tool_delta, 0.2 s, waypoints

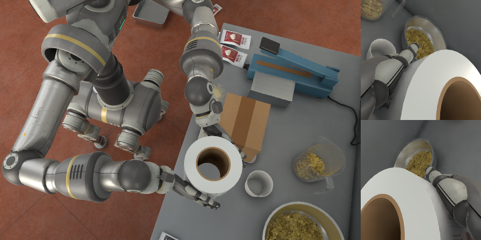R 77 714 138, 82 22 53, 33 58 -75, 22, tips 41 88 63, 22 117 86, 4 129 85, -15 122 82, -33 104 70. L 97 713 163, -19 22 -96, -82 -58 3, 24, tips 47 -88 62, 22 -118 84, 3 -129 85, -15 -122 82, -35 -107 66. Camera 997, 0 92 38, 100 0 0

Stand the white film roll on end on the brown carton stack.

R510475523499498499503t507497500i500501499m500500500r500499500l500494507 L508514497501498501502t502501501i500498497r500500500l501500498
